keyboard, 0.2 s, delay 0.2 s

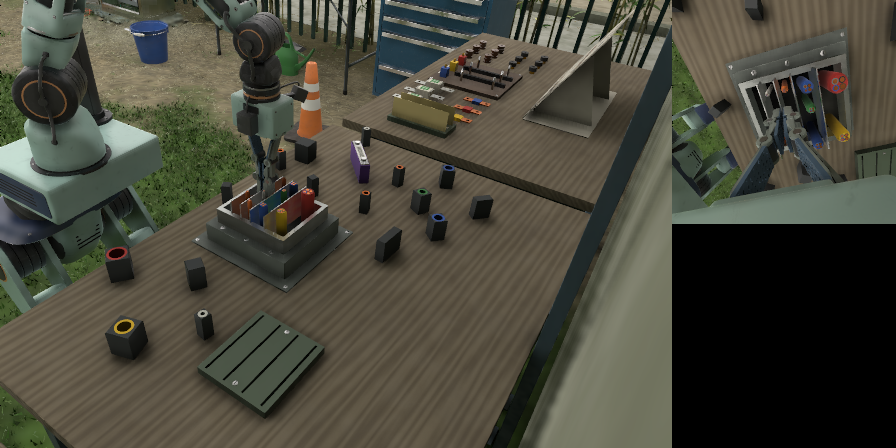R -109 547 845, 0 100 0, 83 0 -56, 1. Base. Camera 660, 3 60 80, 100 -5 0

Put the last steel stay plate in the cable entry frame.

> z15
